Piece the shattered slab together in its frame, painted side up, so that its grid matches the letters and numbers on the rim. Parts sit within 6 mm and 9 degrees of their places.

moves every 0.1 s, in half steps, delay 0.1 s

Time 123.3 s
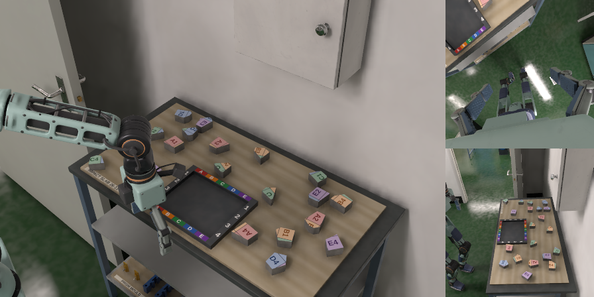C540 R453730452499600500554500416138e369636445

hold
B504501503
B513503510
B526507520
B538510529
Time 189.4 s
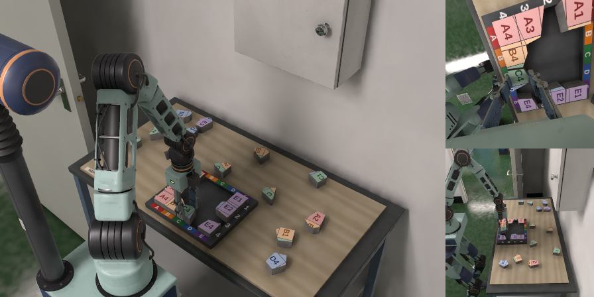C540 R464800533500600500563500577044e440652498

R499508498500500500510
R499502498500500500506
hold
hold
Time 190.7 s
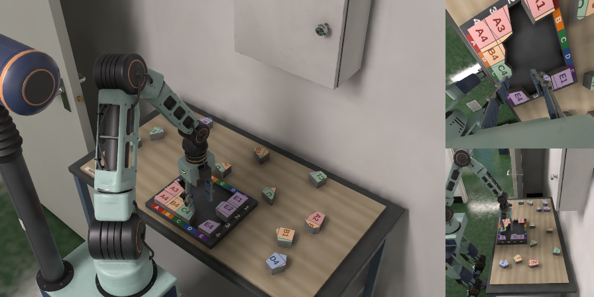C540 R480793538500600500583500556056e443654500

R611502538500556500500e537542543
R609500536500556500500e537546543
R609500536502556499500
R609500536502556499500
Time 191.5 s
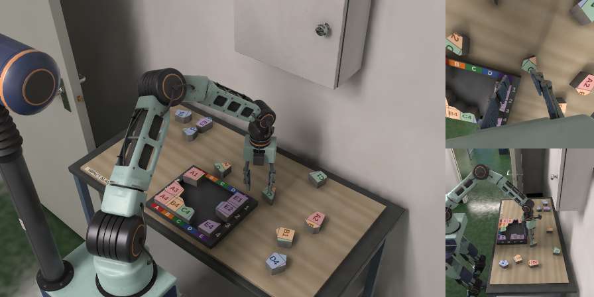C540 R525794554499600500598501479056e462676516

R527498509501514497500
hold
R503500501
hold
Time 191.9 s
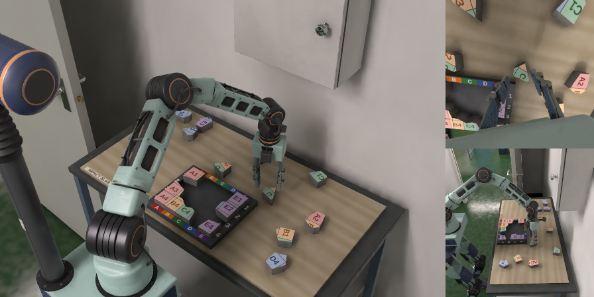C540 R529794555500600500596500473056e464678517

R498500501500500500500
hold
R500502500
R500510500
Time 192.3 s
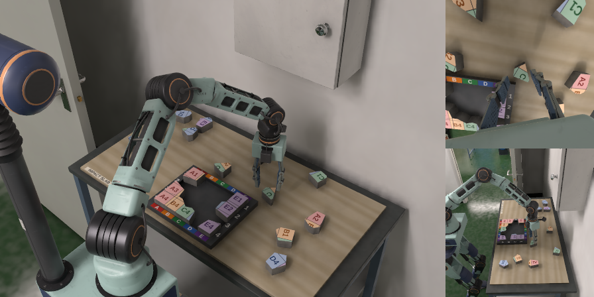C540 R529794555500600500596500473056e464678517

R499518498e500512507
R499524498e501514509
R500526500e503514508
R500520500
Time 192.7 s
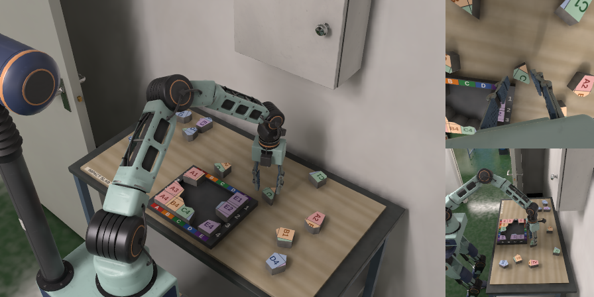C540 R529799555500600500596500473056e464681518

R500514500500500500478
R500508500
hold
hold
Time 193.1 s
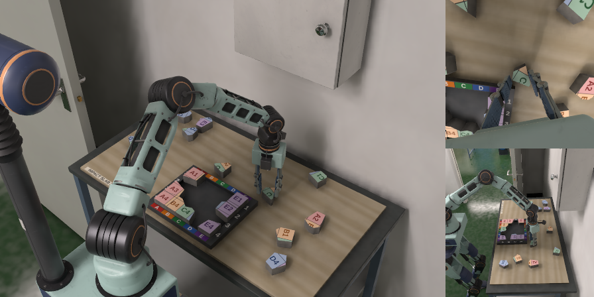C540 R529801555500600500596500473042e465682519

hold
hold
R500490500500500500492
R500476500
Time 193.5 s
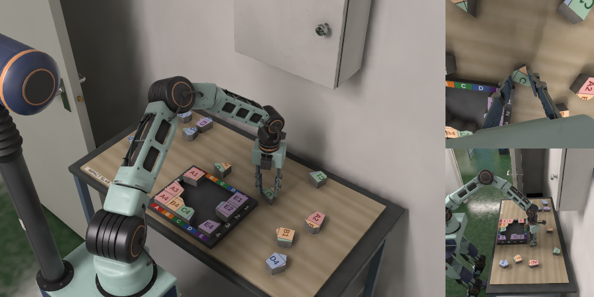C540 R529800555500600500596500473041e465682518

R497454499500498500500
R491440497500492500500
R470448494500472500500
R447472489500452500500
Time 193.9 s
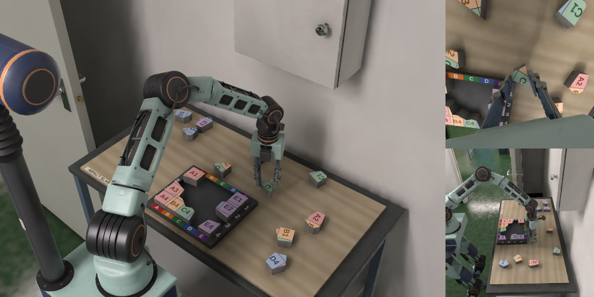C540 R526789554500600500598500483041e461674515

R430490488500436500500e464456478
R419496486500428500500
R416500485497424499500
R415500484497422499500
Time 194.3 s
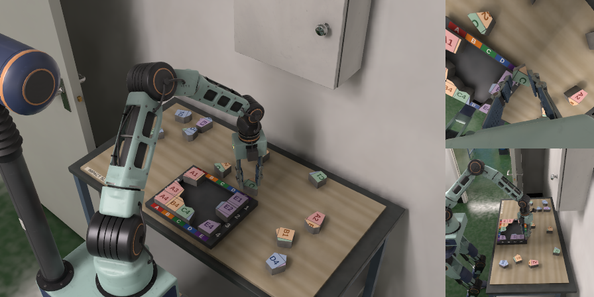C540 R509788551501600500594499535041e454664509

R416500485498424501500
R415498484501424502500
R415498484500422500500
R416498485500424500500e477472472
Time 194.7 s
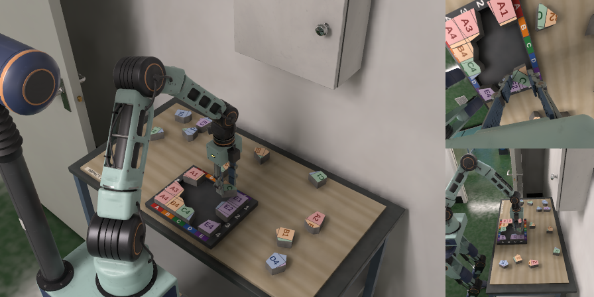C540 R490788547501600501558499581041e449655501

R419500486498426501500e479478475
R418500484498424501500e484480475
R426502486498432501500
R440504489500446500500
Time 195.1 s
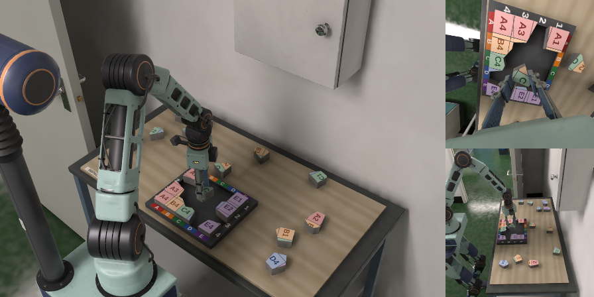C540 R473788544500600500507500600041e445651495

R460506493501464502500
R479504497501482502500
R493500497498492501500
hold
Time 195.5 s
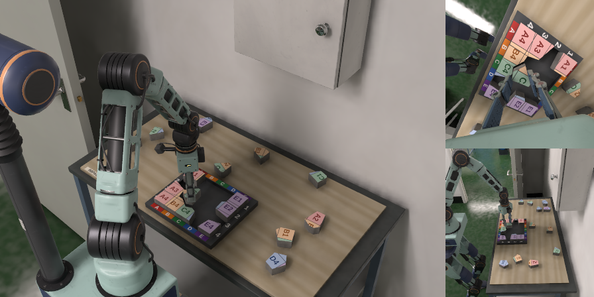C540 R467789543500600500488500599041e444650494

hold
hold
R501504502
R499508503
R499514503497502502500
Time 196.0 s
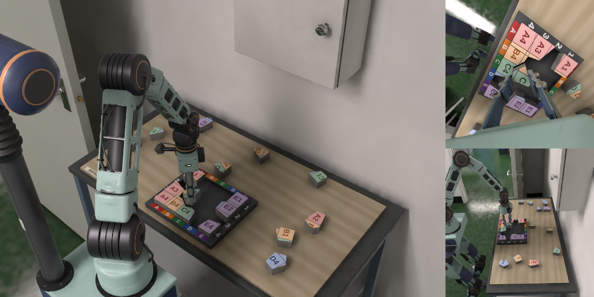C540 R467790543499600500488500599041e445650495

R499520503493502500500
R501524504484500498500
R498524508481498496500
R494524506482500498500
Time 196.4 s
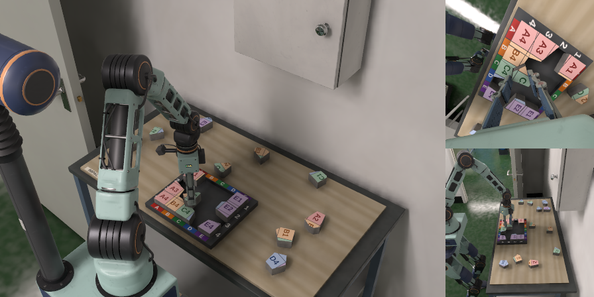C540 R467795544500599489488511599041e444656503

R496522501489500498500
R497516499496500501500
R498508501498500501510
R500504500498500501509
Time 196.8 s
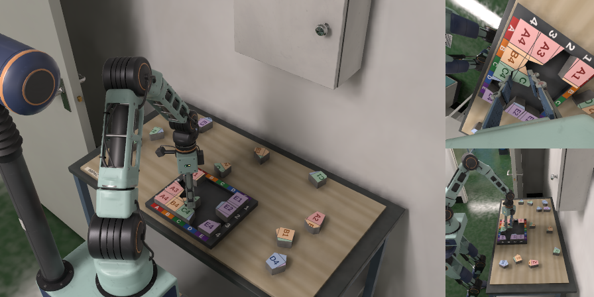C540 R467799544501599483488517598043e443660507

R500500500500500500500
hold
hold
R500500493
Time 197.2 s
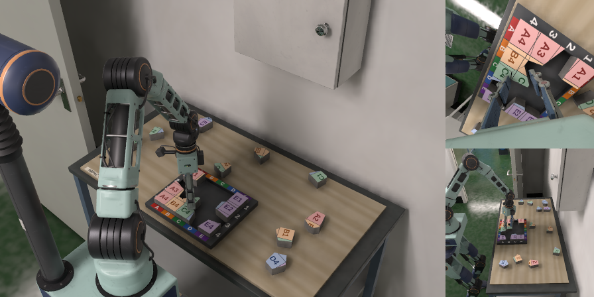C540 R467799544501599483488517598050e443660507

R501500487
R502498489
R503498493
R499500496
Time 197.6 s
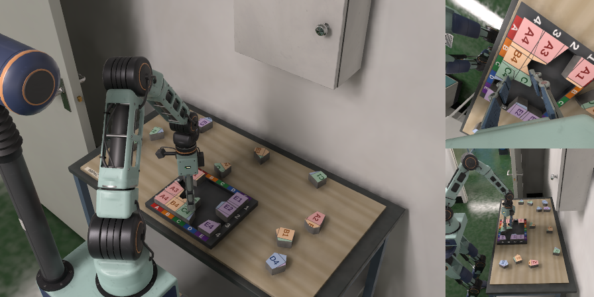C540 R467799542501599484488516598051e443659506

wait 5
R501500497
hold
hold
R501484497
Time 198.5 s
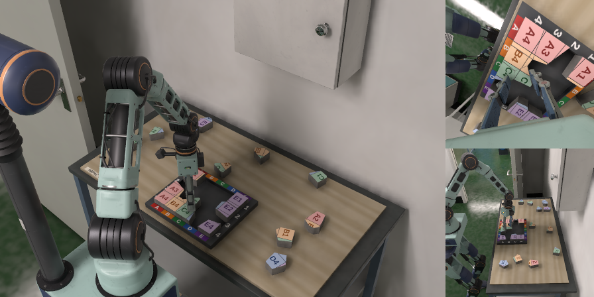C540 R467799542501599484488516598051e443659506

R504468502500504500500e491486487
R517472515501518502500e501496494
R531486532502534503518e518512510
R550496551503554505500e533526521
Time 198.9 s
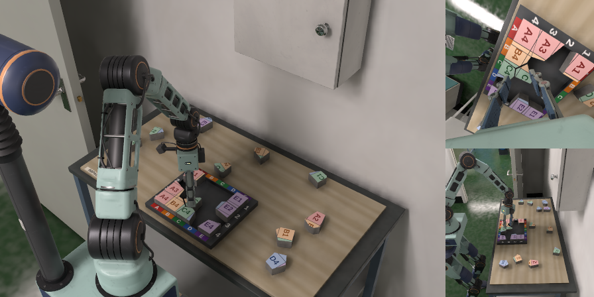C540 R469794544498599484498516599051e444658505

R562498562507570507500e542534528
R567500566507576507500
R568500568509578506500
R567500566509576503500
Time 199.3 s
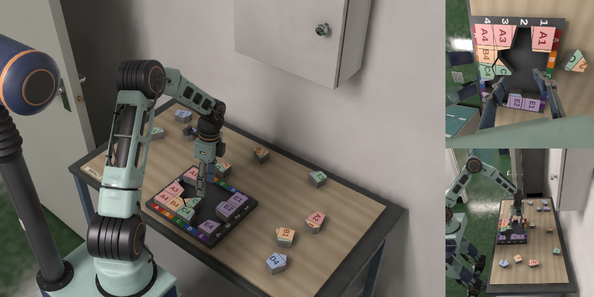C540 R482793558487599492547513587068e453666511

R568500568511576502500
R563500567512576500500
R565500567511578498500e510530520
R564498568511576498500e503532522
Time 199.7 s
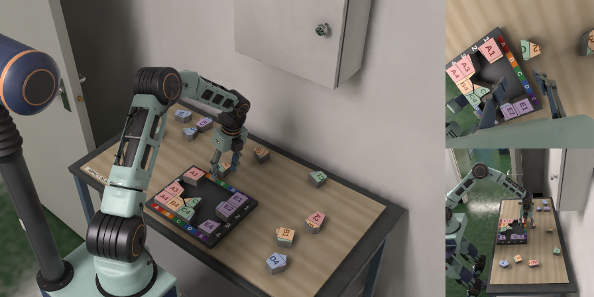C540 R497793572486599507588509547068e459674515

R562500569511578495500
R561500568510576493500
R559500569510576493500
R559500569507576493500
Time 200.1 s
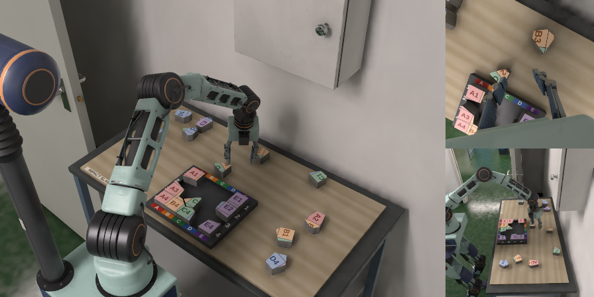C540 R511793588497598519599505490068e458683521

R558500567507574493500
R552500564506568491500
R543500555505558492500
R526502536504538495500
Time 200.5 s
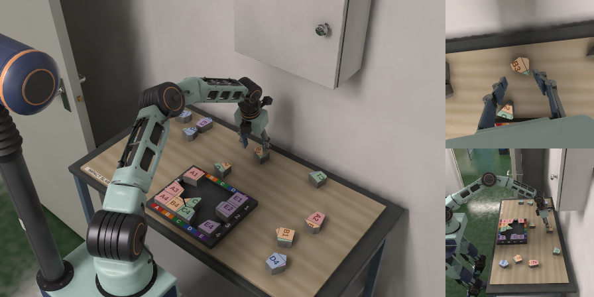C540 R523793602513597519581501441068e457698528

R515502519502520496500
hold
hold
hold
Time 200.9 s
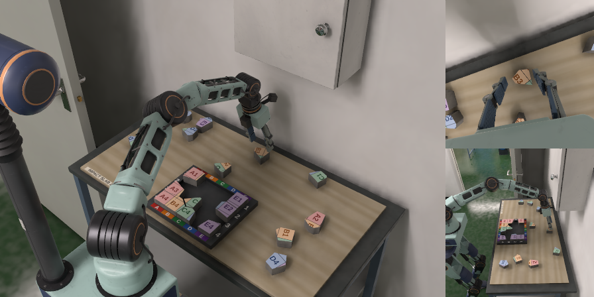C540 R526793606518597518572500430068e458701529

hold
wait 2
R501500502
hold
R503500501
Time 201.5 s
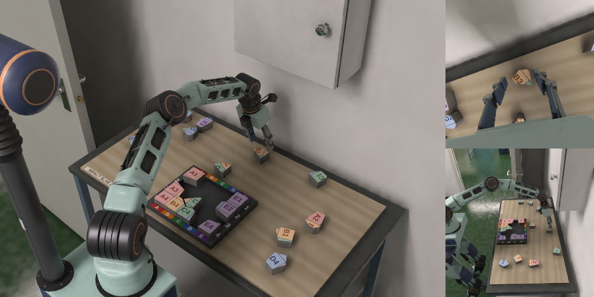C540 R526793606518597519572500431068e458701529

hold
hold
hold
R500510500
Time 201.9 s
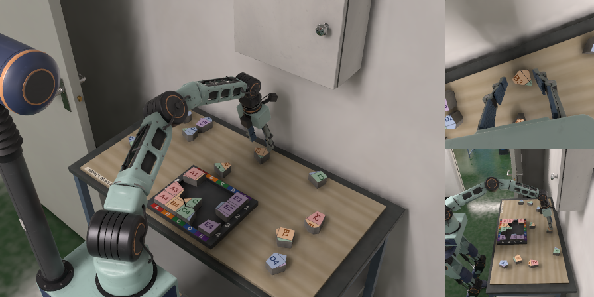C540 R526793606518597519572500431068e458701529

R499520498500502500500
R500526500
R500528500
R500522500e499516506
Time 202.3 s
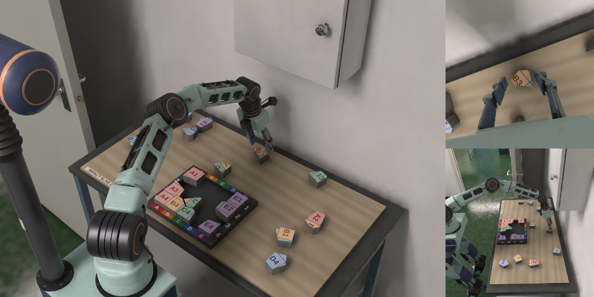C540 R526798606518597518571500430068e459704529

R500516500500500500478e497512502
R500508500e498506501
R500504500
hold
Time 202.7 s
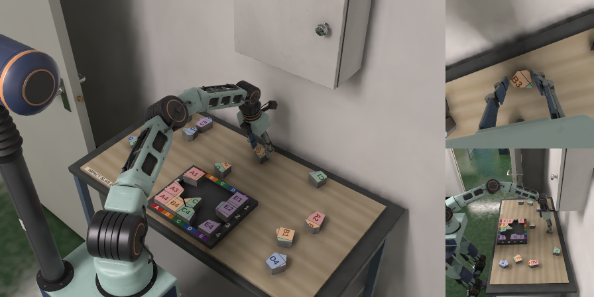C540 R526801606518597518571500430053e458706530

hold
hold
R500490500500500500493
R500476500500500500504
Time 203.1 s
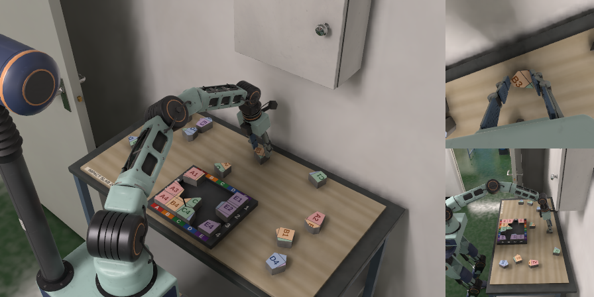C540 R526800606518597518571500430053e458706530

R497452499500498500500
R493438493500496500500
R473448477500484500500
R451470458500472500500
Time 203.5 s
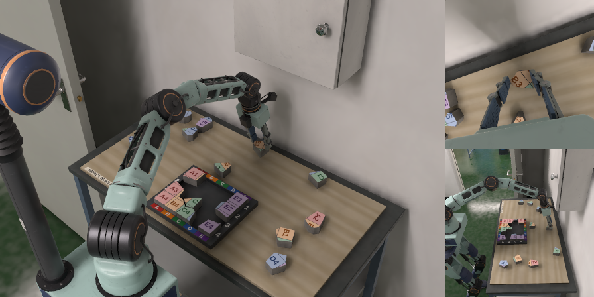C540 R524790604517597520575500434053e455696528

R431488442500462500500e450408471
R419496431497456499500
R413500425497452499500
R412500424498450501500
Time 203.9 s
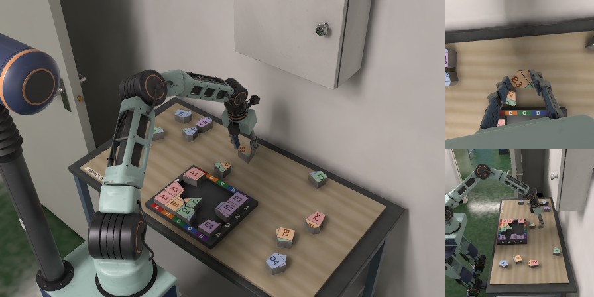C540 R507788590511596525592500462053e446675519

R415500424498452501500
R416500426497452502500e495440448
R417500428497452502500
R414500427498450501500
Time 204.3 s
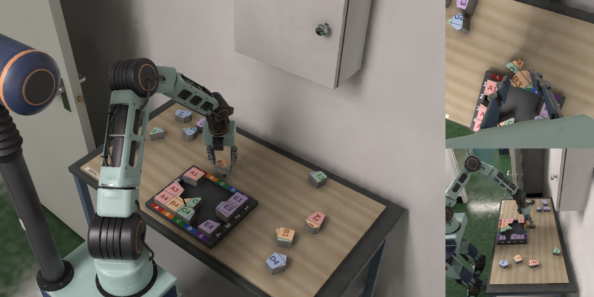C540 R488788573501596527600500498053e445660507

R416500426498450501500
R418502429498452501500
R426504438498458501500
R437504448498464501500
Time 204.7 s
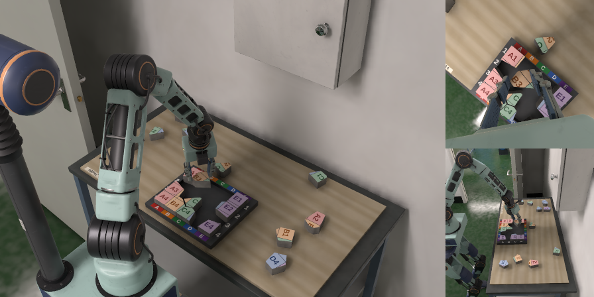C540 R470788558491596526595500533053e447651495

R458504465498476501500
R480504484498488501500
R492502495e492500503
R499500498
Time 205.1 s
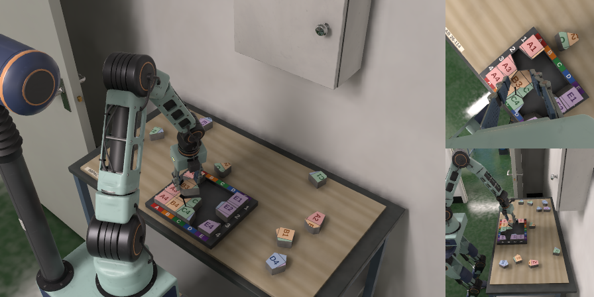C540 R464789553488596524590500544053e447649493

hold
hold
R501504502
R501508502498500501500
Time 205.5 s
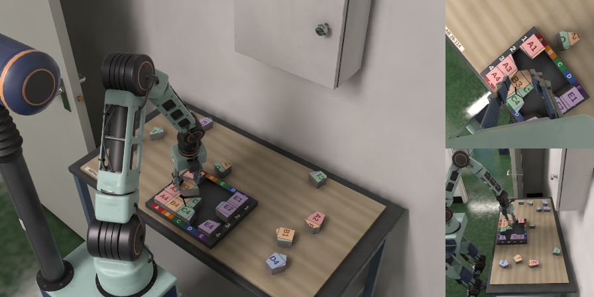C540 R464790553488596524590500544053e447650494

R501514502498500504500
R504520502497500507500
R507524503493500512500
R508522502492500517500
